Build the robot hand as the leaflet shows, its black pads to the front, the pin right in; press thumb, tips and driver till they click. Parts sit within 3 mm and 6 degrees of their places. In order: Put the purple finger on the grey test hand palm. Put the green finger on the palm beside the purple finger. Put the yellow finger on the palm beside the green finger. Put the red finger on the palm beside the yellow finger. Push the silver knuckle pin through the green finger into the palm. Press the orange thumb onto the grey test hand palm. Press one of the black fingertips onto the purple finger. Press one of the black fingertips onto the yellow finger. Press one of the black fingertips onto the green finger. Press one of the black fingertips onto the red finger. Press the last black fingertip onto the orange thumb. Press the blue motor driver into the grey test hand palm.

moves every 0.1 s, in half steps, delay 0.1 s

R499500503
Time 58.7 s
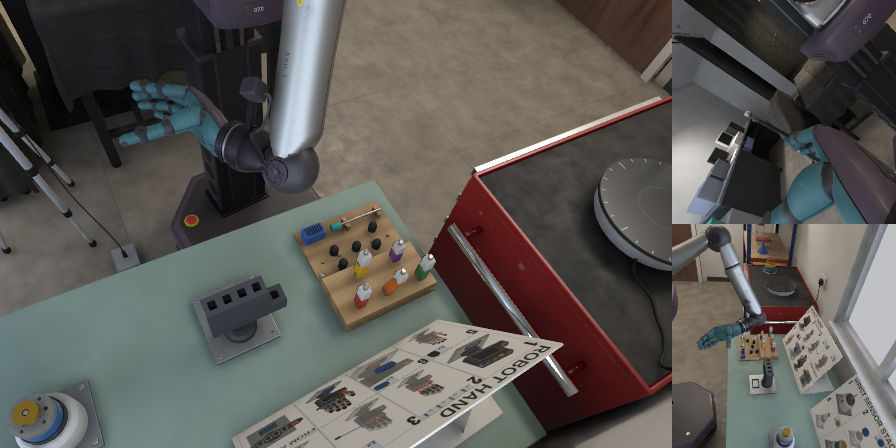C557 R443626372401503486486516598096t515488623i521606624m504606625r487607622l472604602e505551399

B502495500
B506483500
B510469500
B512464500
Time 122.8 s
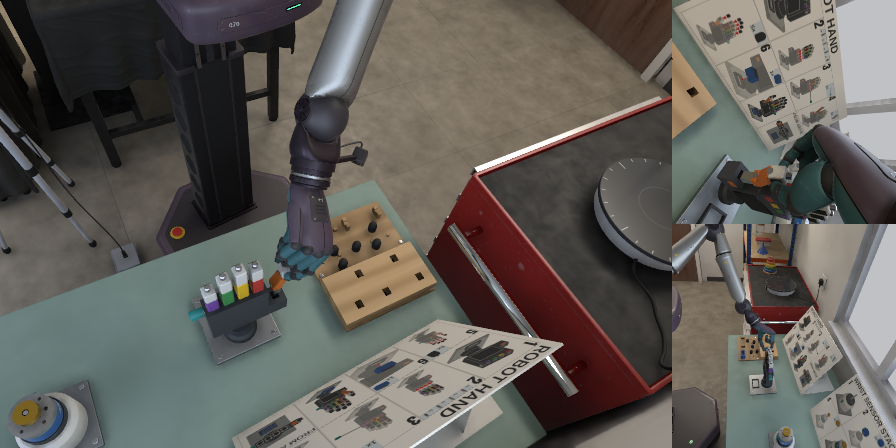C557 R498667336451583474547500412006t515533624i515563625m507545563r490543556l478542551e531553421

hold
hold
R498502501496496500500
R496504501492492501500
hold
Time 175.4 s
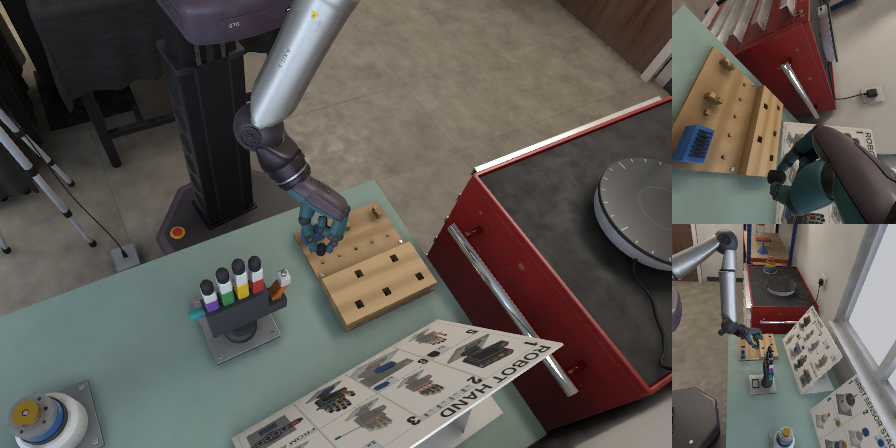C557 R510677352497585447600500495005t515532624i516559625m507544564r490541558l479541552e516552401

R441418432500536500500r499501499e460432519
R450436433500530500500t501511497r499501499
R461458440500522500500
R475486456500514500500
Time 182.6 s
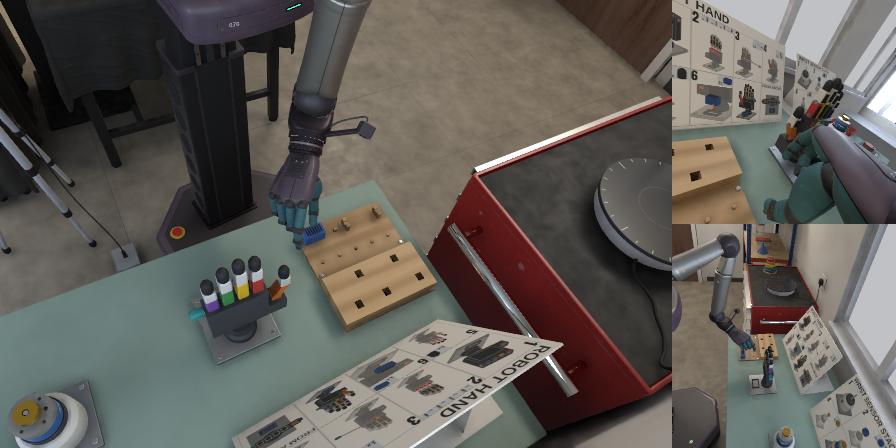C557 R506684364514591462459470414036t515512624i515582625m506543574r490540566l479539560e515560394

R504518522502536476500
R504516522502536476500
R502516523504536475500
R501518521504536475500
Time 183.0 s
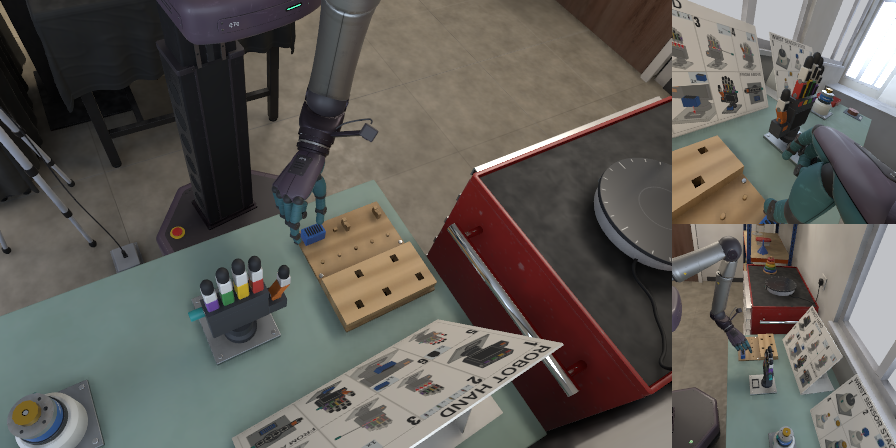C557 R507687367519589459437479426036t515512624i515582625m506543574r490540566l479539560e514563392

R501518521504538475500
R504518522504538475500
R505518524502534478500
R505520524503532480500
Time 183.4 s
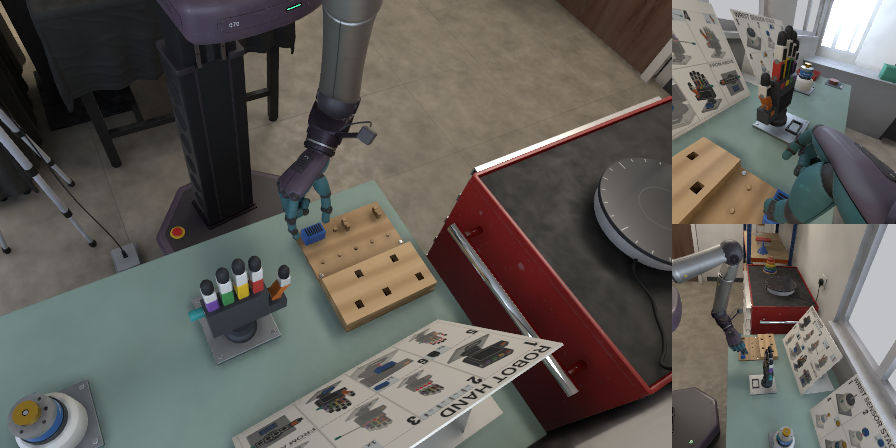C557 R508690371522587456419492442036t515512624i515582625m506543574r490540566l479539560e512565389

R503522525503524484500
R505522524502518489500
R502514518502510493500
hold
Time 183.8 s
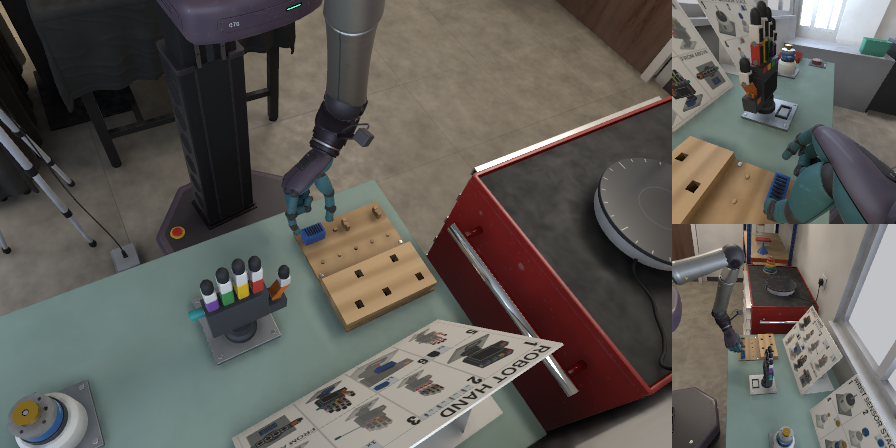C557 R509694375524586454412499453036t515512624i515582625m506543574r490540566l479539560e512569388

R499500503
hold
hold
R497514499500498500500
R497528499
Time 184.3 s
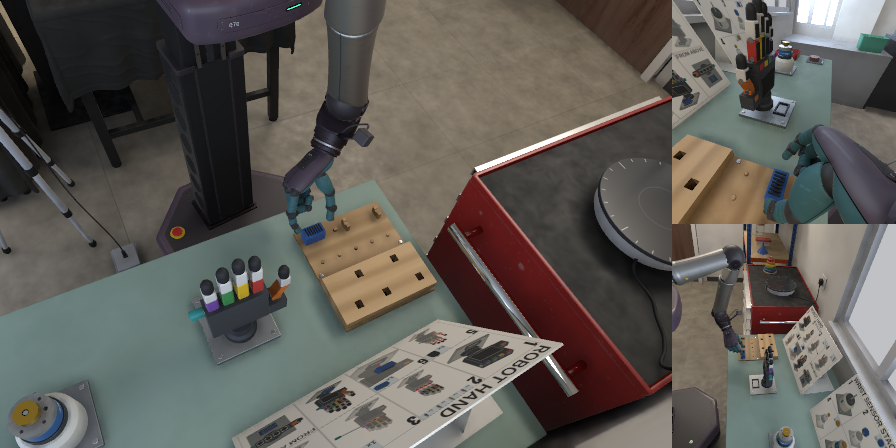C557 R509695375524586455412500453036t515512624i515582625m506543574r490540566l479539560e513569388

R497536499
R497534499499498498500
R497528499
R496520501t500506500i500495500
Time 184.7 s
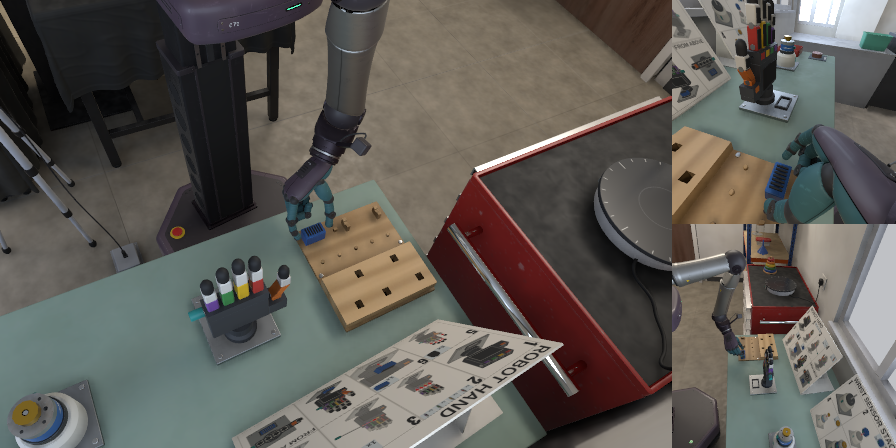C557 R509701375525586455412500452036t515512624i515582625m506543574r490540566l479539560e514576387

R496512501
R498506501i500495500
Rt500504500i500495500
Rt500504500i500495500
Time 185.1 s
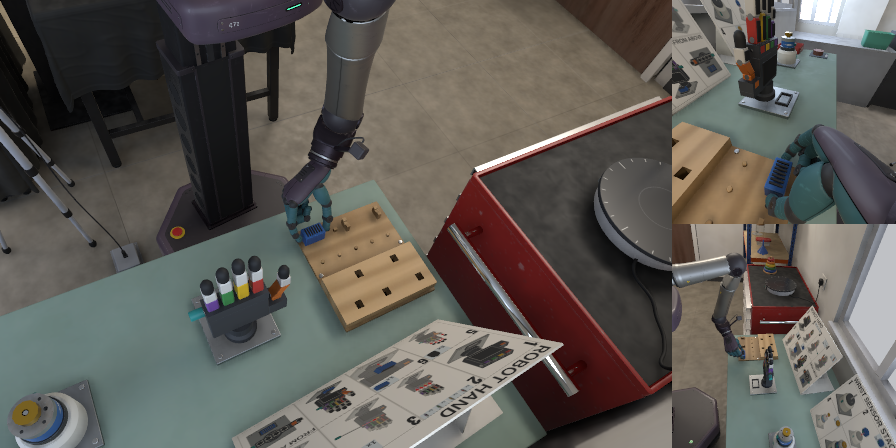C557 R509703375525586455412500452028t515517625i515577626m506543574r490540566l479539560e514577387

Rt500504500i500495500
Rt500502499i500497499
Rt501508498i501491498m500500498r500501498l500500498
Rt501514497i501485497m500500497r500500497l501500497
Rt501516497m500500497
R496496501t501516497i502485497m500500497r500500497l501501497
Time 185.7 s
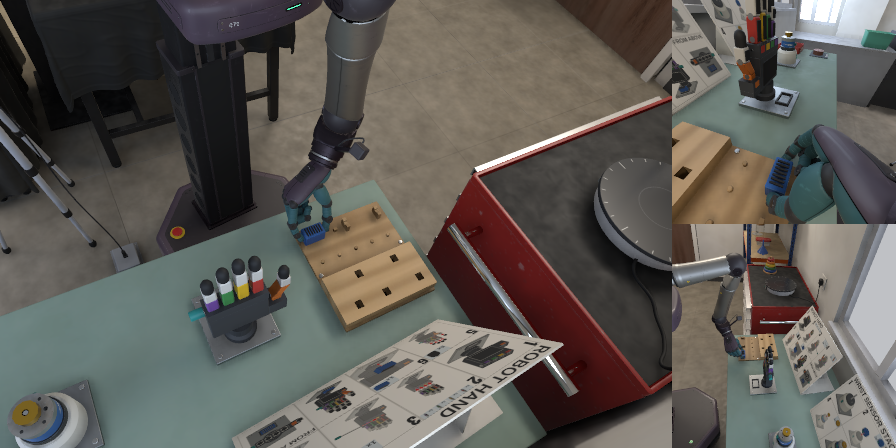C557 R509703375525586455412500452024t515519624i515573625m506543572r490540563l479539557e514578387

R492484496i502485497m500500497r500500497
R485468488m500500497l501500498
R463460469m500500497r500500497l500500498
R441458449
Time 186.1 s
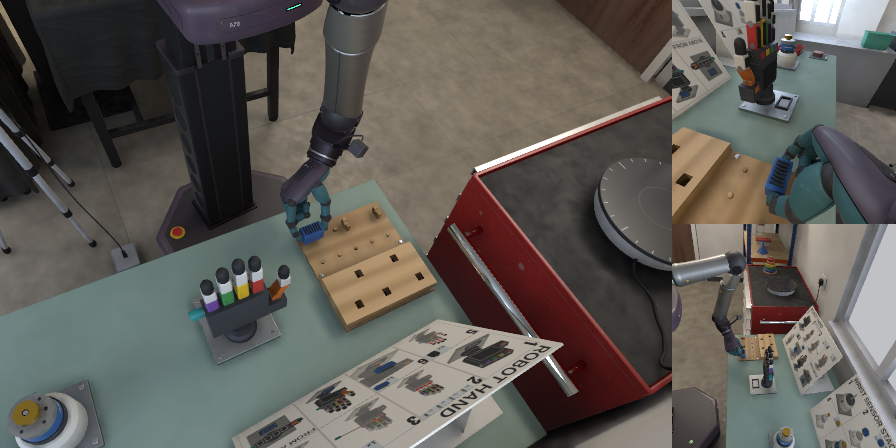C557 R507699373525586455412500452024t515519624i515573625m506543568r490540560l479539555e512573386

R423466430m500500497r500501497l500500498
R416474422m500500497l500501498
R410482418
R410486418m500501498r500501498
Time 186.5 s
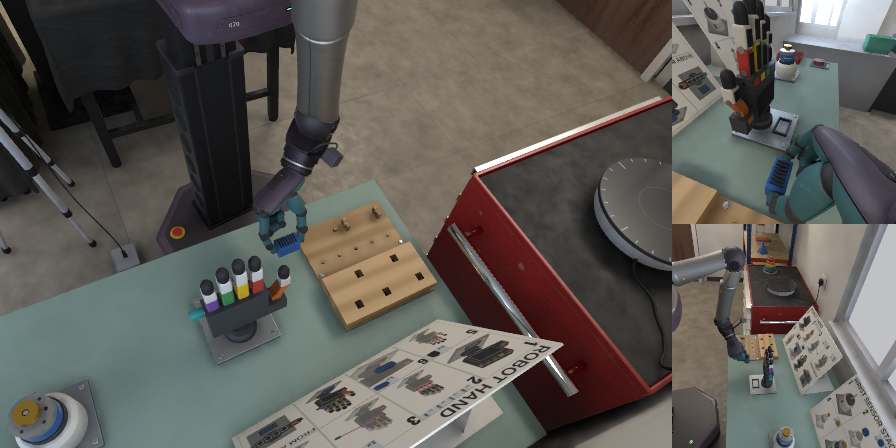C557 R493694359525586455412500452024t515519624i515573625m506543565r490541558l478540552e501565382

R410492418
R411500420m500501499r500501499l500501499
R420508427
R431516440498502501500m500501499r499502499
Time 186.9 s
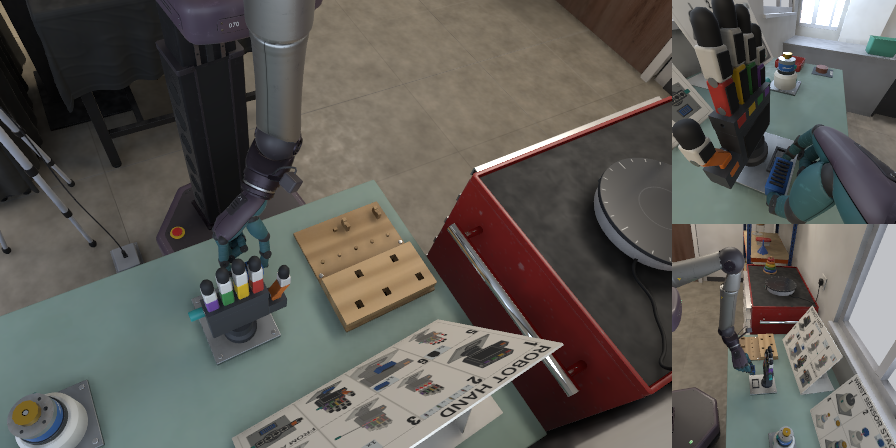C557 R478694344525586455412500452024t515519624i515573625m506545563r490542556l478541551e489564377

R453524460
R473528478
R489522493
R497510499500500500500
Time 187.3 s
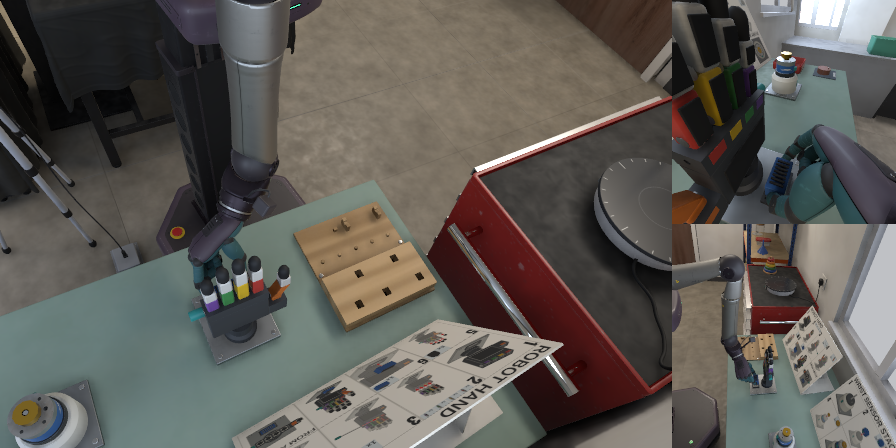C557 R471698339525585454412500453025t515519624i515573625m506545563r490543556l478542551e485568374

hold
hold
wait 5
R501500504
R501504504502500499500
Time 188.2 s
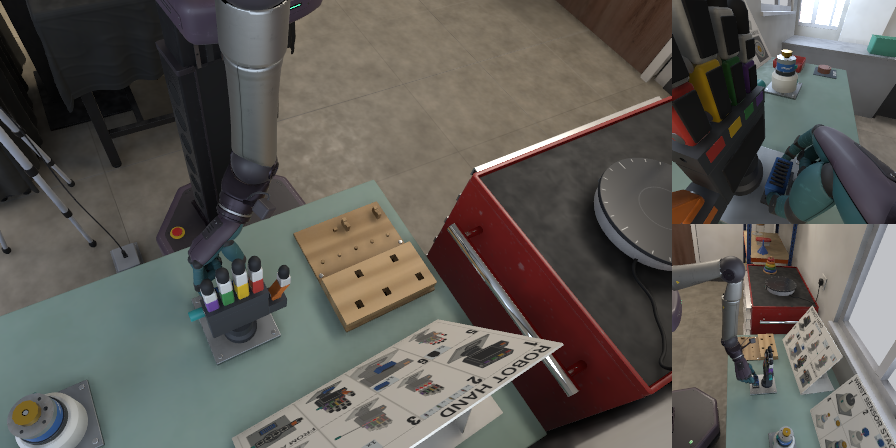C557 R471699339525585454412500453025t515519624i515573625m506545563r490543556l478542551e485569374

R502506506
R501506502
R501506502
R500506500
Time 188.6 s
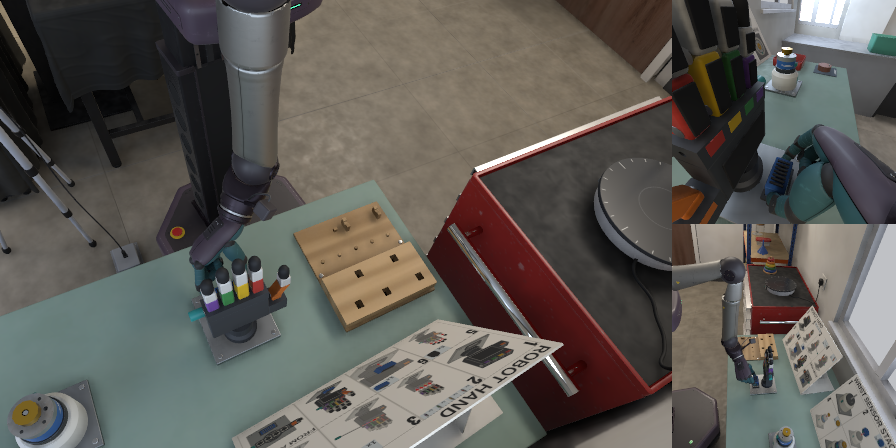C557 R472700339525586455412501453025t515519624i515573625m506545563r490543556l478542551e485569374

R499508503
R499510503
R499510503
R498498501
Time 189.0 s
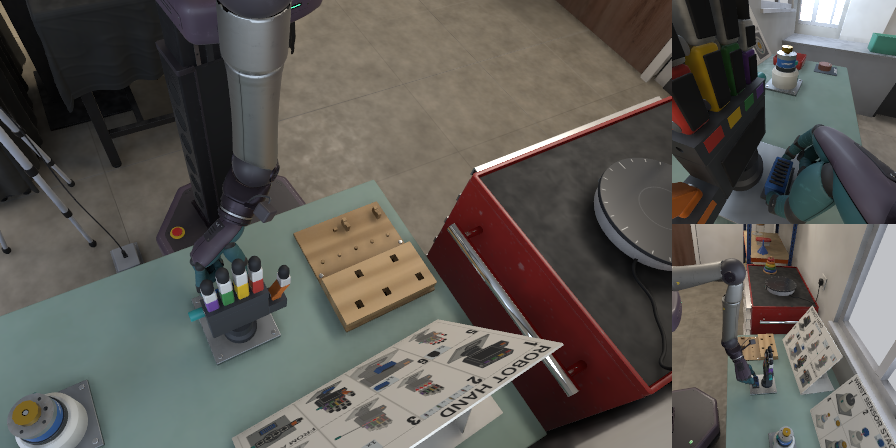C557 R472701339525586455412501452024t516520624i515573625m506545563r490543556l478542551e485571374

hold
hold
hold
R499498503
hold
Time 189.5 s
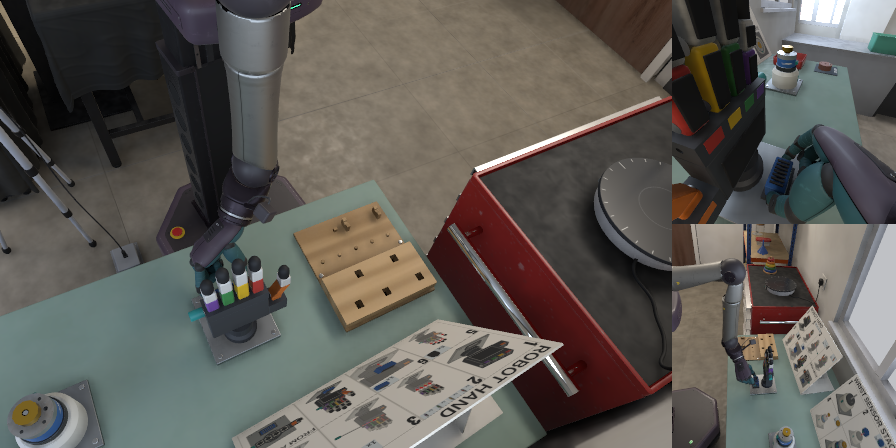C557 R472701339525586455412501453025t515520624i515573625m506545563r490543556l478542551e485571374

hold
R501496502
R501492502
R499490503498498501500t500515497i502484496
R499492503494496502500
R499496503
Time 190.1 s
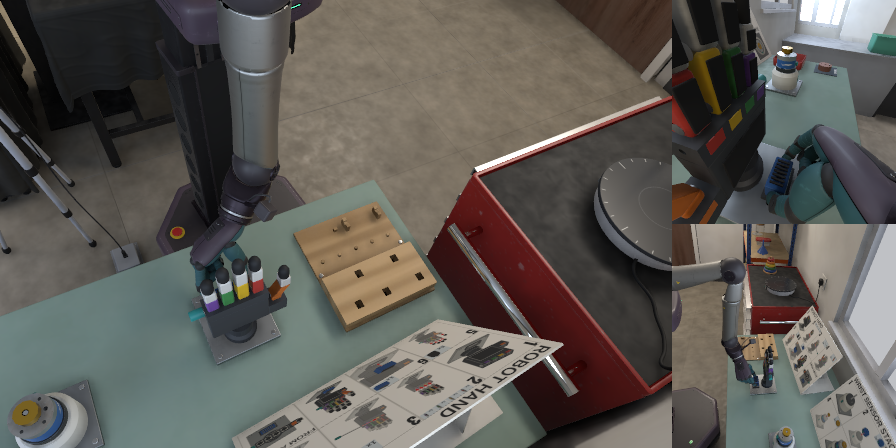C557 R472700339525586455412500452025t515520624i515573625m506545563r490543556l478542551e485570374

R499502503
R499506503498500501500
R499508503
R499508503
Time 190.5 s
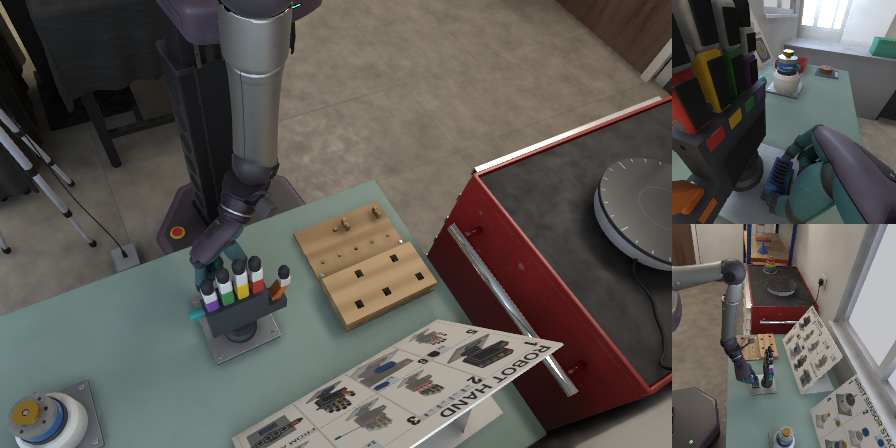C557 R472700339524585453413498451025t515520624i515573625m506545563r490543556l478542551e486572374

R500508500
R500510500
R499498503
hold
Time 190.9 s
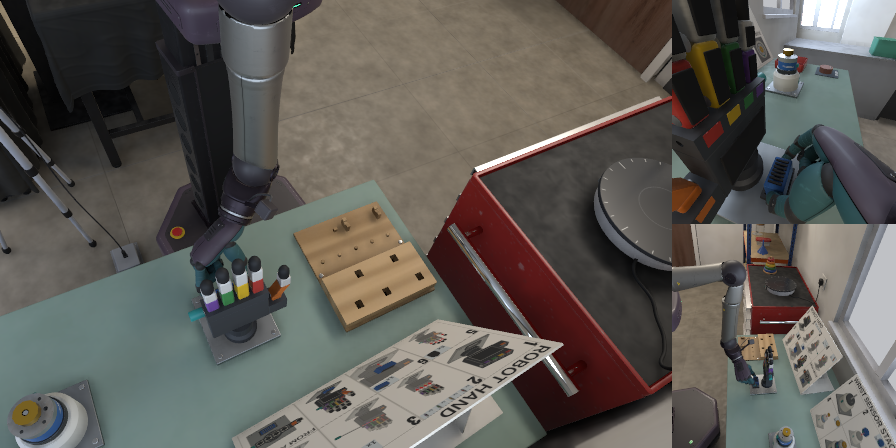C557 R472701339524585453413498451025t516520624i515573625m506545563r490543556l478542551e486573374

hold
hold
R500500500
hold
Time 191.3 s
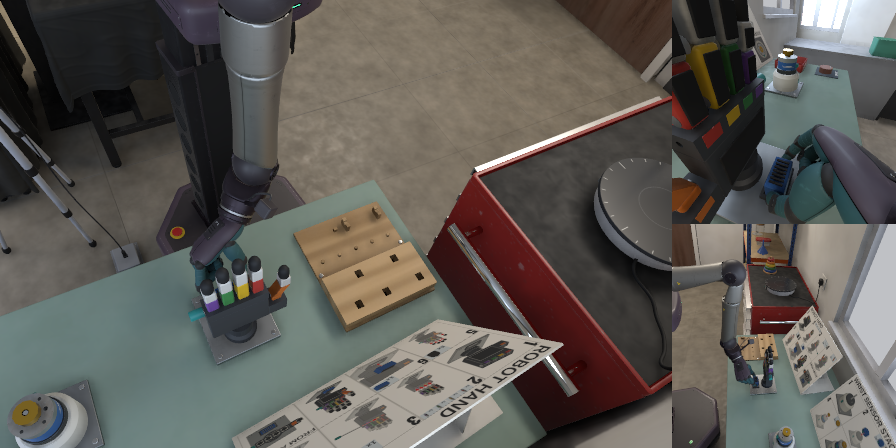C557 R472701339524585453413498451025t516520624i515573625m506545563r490543556l478542551e486572374

hold
R501496502
R501492502
R501492502491500499500
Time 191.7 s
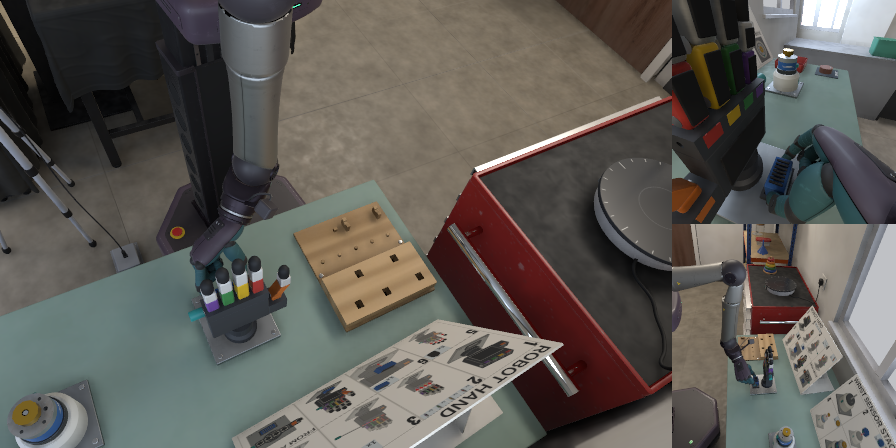C557 R472701339524585453413498451025t515520624i515573625m506545563r490543556l478542551e486572374

R499494503483500500500
R499498503485500499500
R499500503491500499500
hold
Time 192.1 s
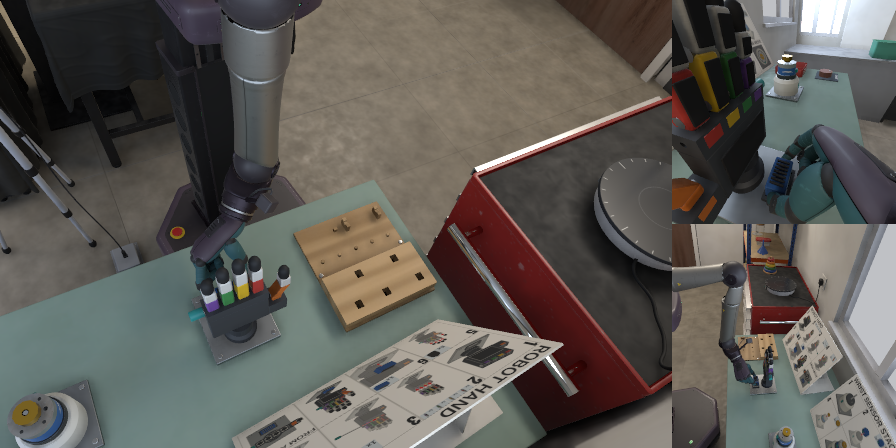C557 R472700339525581447413495451025t515520624i515573625m506545563r490543556l478542551e486575373

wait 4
R498498501
hold
hold
R497498499505502502500
R497496499510504505500
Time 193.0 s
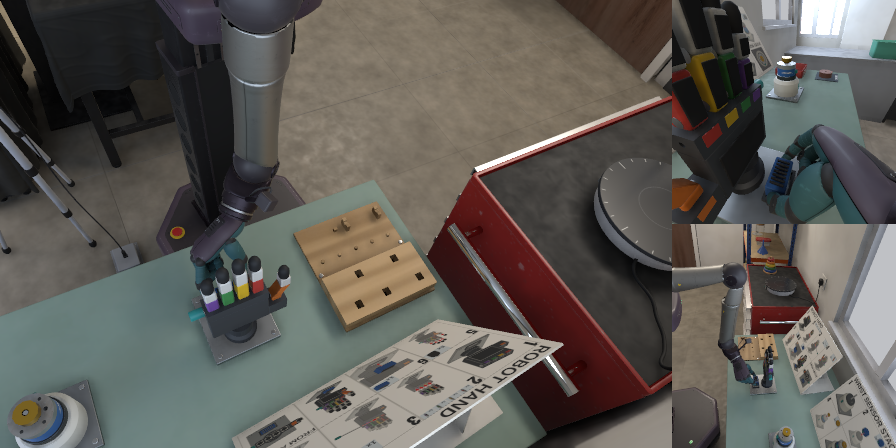C557 R472700339525581447413495451025t515520624i515573625m506545563r490543556l478542551e486574373

R499498498
R500500500505502502500
R501504502
hold
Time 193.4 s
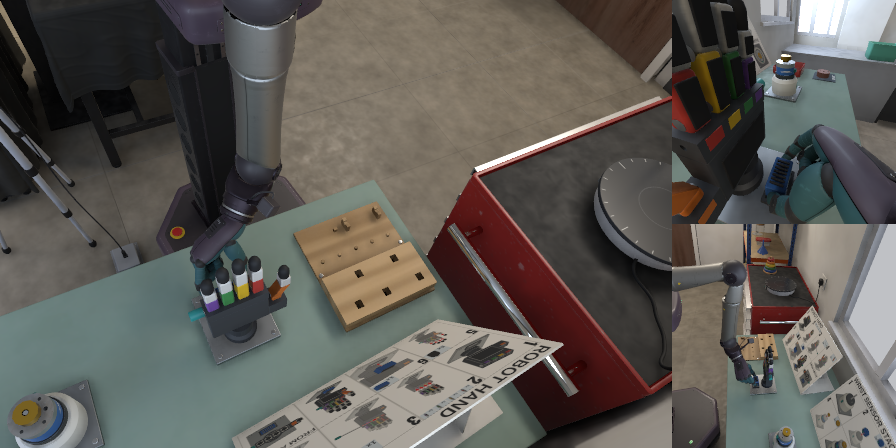C557 R472700339522584450412495453025t515520624i515573625m506545563r490543556l478542551e487573374

R499502503
hold
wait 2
R498500501
R498502501
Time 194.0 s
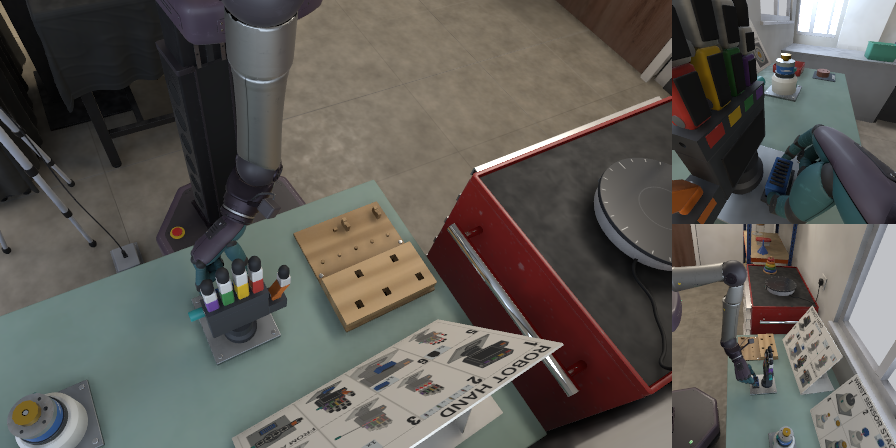C557 R472700339522584450412495453025t515520624i515573625m506545563r490543556l478542551e487573374

hold
R499502503
R501502502
R501502502
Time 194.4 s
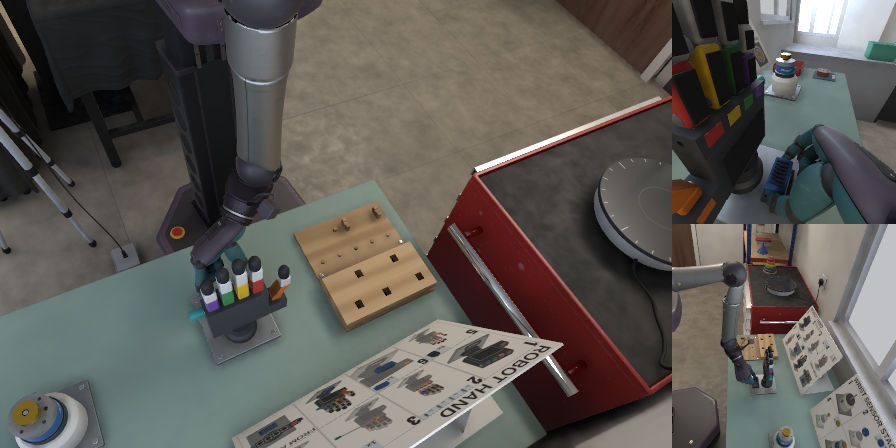C557 R472701339522584450412495453025t515520624i515573625m506545563r490543556l478542551e487574374

R501504502
hold
R499502503
R499500503
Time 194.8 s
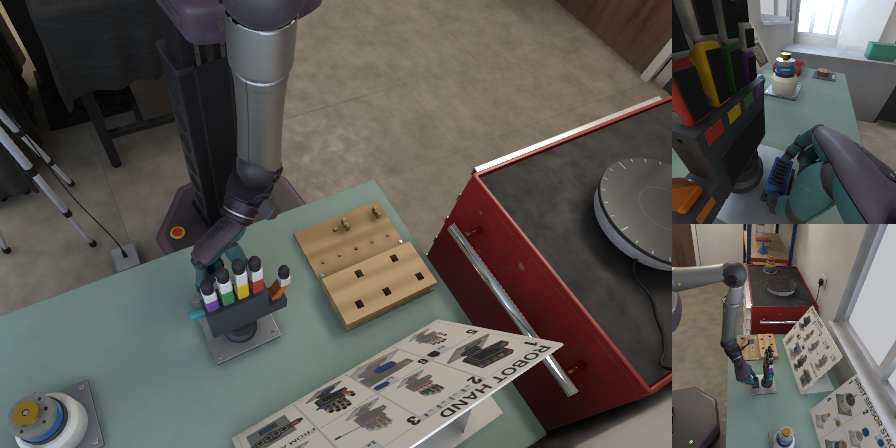C557 R472701339522584450412495453025t514520624i516573625m506545563r490543556l478542551e487574374

R501496502
hold
R500498500
R497496499
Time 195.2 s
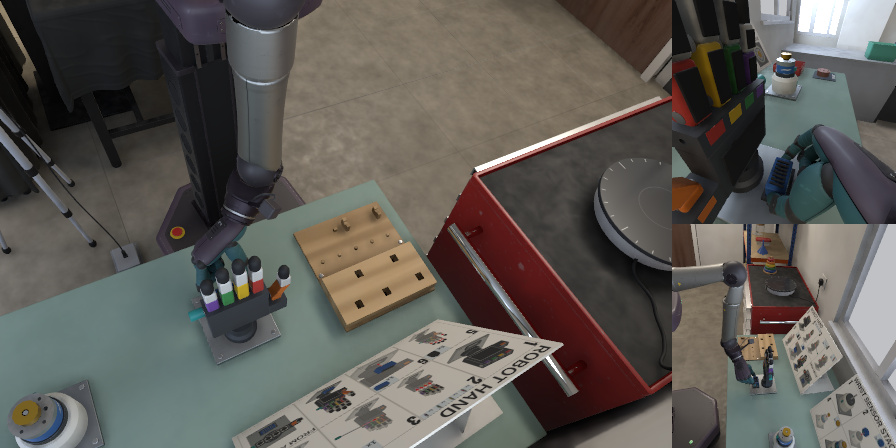C557 R472701339522584450412495453025t514520624i516573625m506545563r490543556l478542551e487574374

hold
R496498500
Rt502515498
R498502501
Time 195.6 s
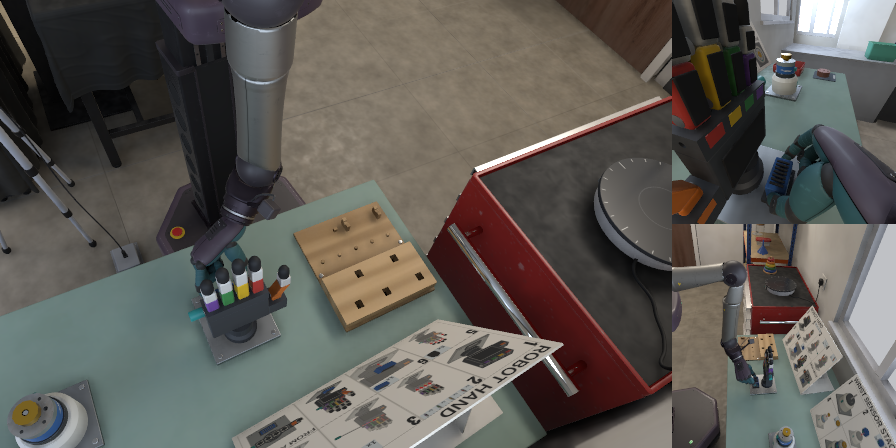C557 R471701338522584450412495453025t514519624i516573625m506545563r490543556l478542551e487574374

hold
R501502502t503516497i501485497
R501504502
hold
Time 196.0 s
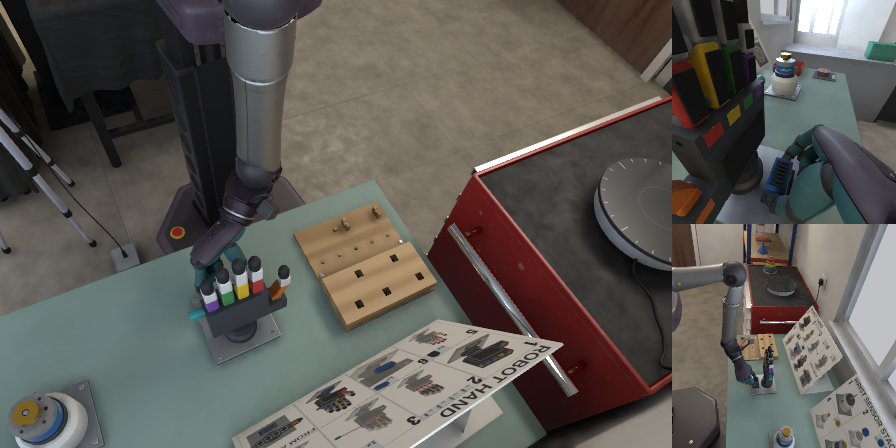C557 R471701339522584450412495453025t514519624i515573625m506545563r490543556l478542551e487574374

R500502500
R501500502
R500496504
R500498504
R500498504
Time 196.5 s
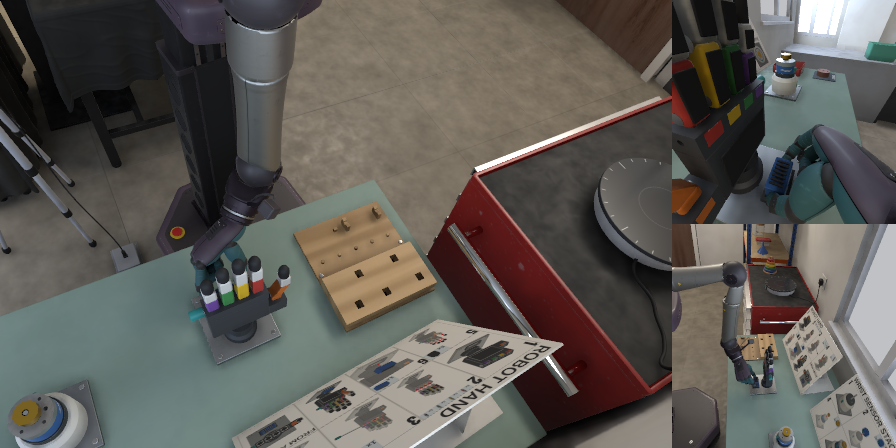C557 R472701339522584450412495453025t515519624i515573625m506545563r490543556l478542551e487574374

R501496504
R501498504
R501500502
hold
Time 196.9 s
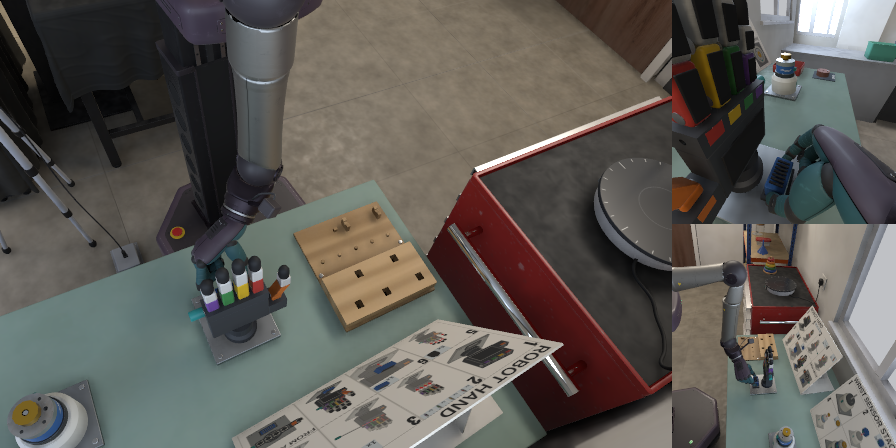C557 R472701339522584450412495453025t516519624i515573625m506545563r490543556l478542551e487574374

R498502501
R499502503
R499504503
hold
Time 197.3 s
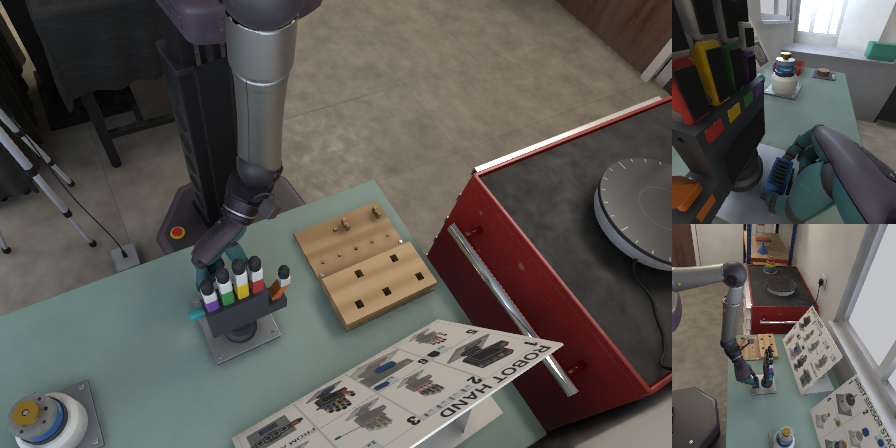C557 R472701339522584450412495453025t516519624i515573625m506545563r490543556l478542551e487574374

R500502500t500516497
R498502501
R498502501
R498502501
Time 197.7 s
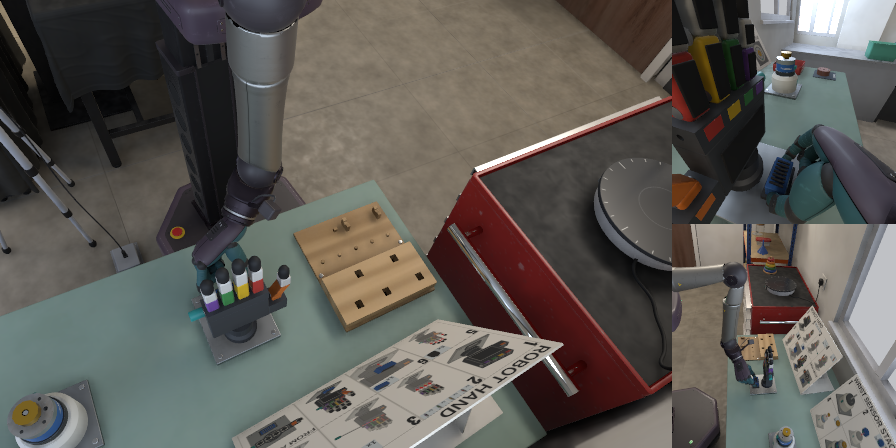C557 R472702339522584450412495453025t515519624i515573625m506545563r490543556l478542551e487575373

R498502501
R498504501
hold
R499504503
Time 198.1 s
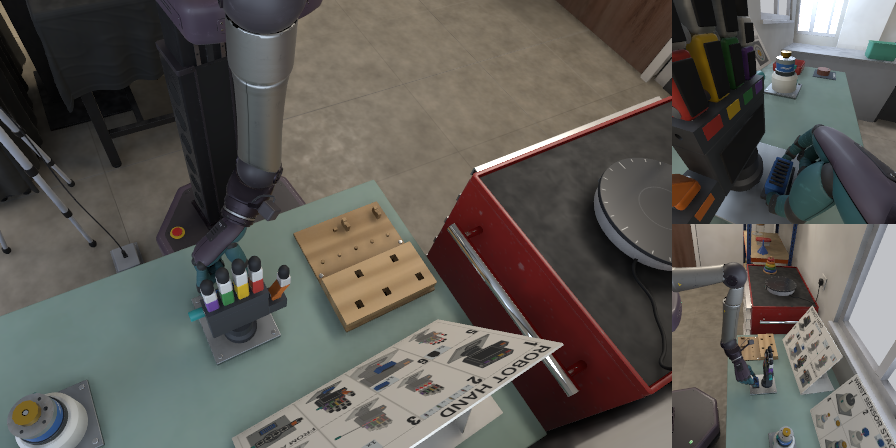C557 R472702339522584450412495453025t515519624i515573625m506545563r490543556l478542551e487575373

R499504503501500497500
hold
R498502501501498497500
hold
R498498501500500500500
